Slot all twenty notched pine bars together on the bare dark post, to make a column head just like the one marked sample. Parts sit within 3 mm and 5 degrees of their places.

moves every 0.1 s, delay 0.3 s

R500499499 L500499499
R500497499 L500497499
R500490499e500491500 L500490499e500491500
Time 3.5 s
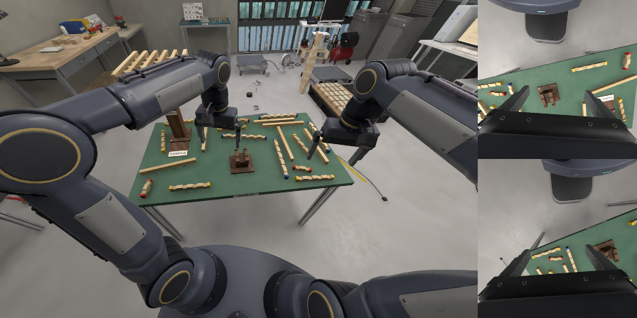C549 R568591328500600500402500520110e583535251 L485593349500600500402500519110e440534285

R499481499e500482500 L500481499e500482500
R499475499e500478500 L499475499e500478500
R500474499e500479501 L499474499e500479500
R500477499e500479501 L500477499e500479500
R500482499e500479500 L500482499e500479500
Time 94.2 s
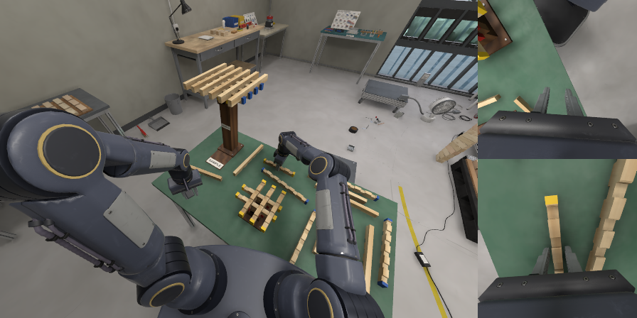C549 R560689396500600500444500417030e571600325 L451650330500600500409500459030e445532280

R500500499500500500500
hold
hold
hold
R500487499
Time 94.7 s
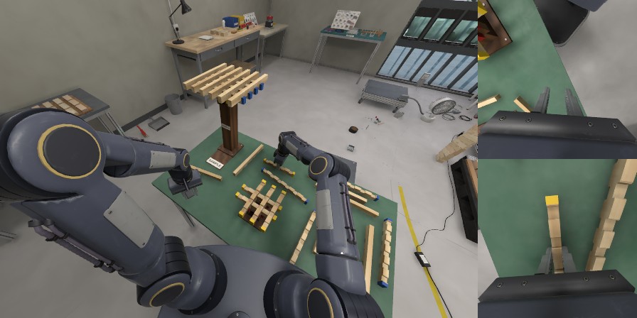C549 R560689397500600500444500417017e571600325 L451650330500600500409500459030e445532280

R499473498500501500500
R496463495500507500500
R493462491500513500500
R490464487500517500500
R487466484500518500500
R484467482500519500500
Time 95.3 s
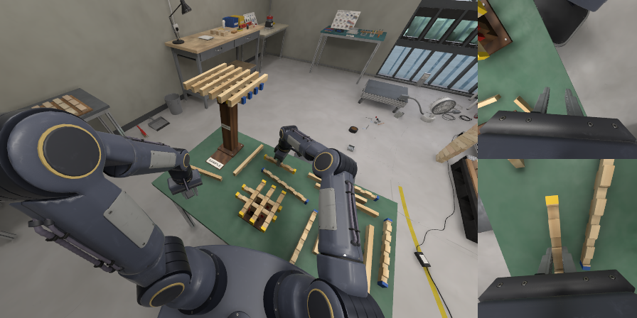C549 R559678395500600500438500421017e571593323 L451650330500600500409500459030e445532280

R483470482499518500500
R483471481499518500500
R481473479500518501500e498475486
R480476477500519501500
R478479475500519500500
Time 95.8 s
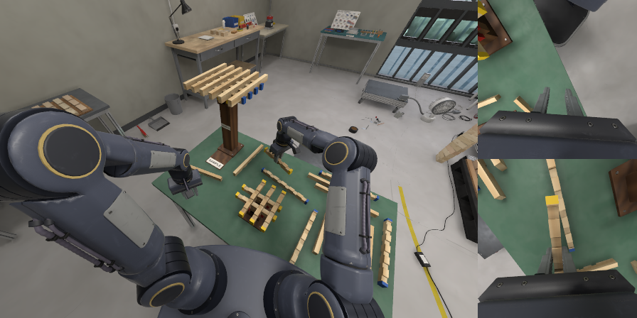C549 R551661387500600500416500446017e570575317 L451650330500600500409500459030e445532280

R476483474499518500500
R475486472499519500500
R476490473500519500500
R474491471500519500500
R475494471500518500500
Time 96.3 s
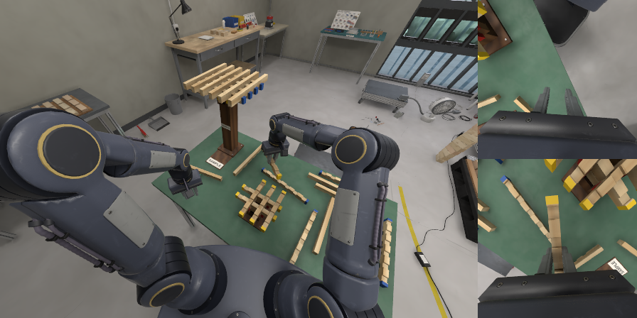C549 R539650375500600500402500478017e566561308 L451650331500600500409500459030e445532280

R474496471500518500500
R474498471500519500500
R474498472500518500500
R474499472499518501500
R475500472500518501500
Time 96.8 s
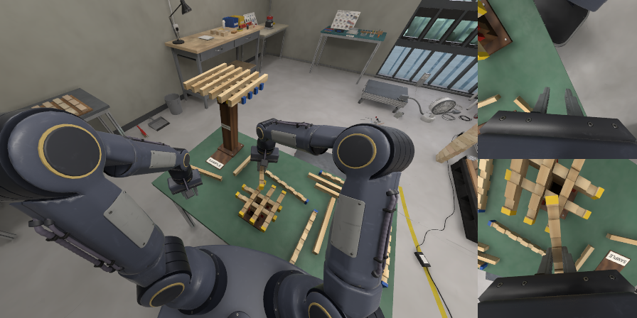C549 R525647360500600500401500513017e559551300 L451650331500600500409500459030e445532280

R475502471500519500500
R475504472500518500500
R480510478500514500500
R488515485500510500500
R494515492
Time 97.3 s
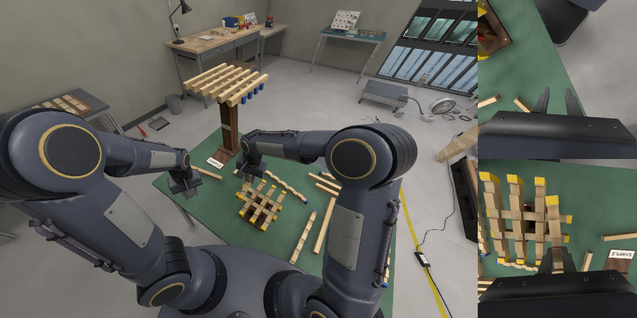C549 R510648344500600500413500549017e549545292 L452650331500600500409500459030e445532280

R498513497
R501507499
R502502499500501500500
hold
hold
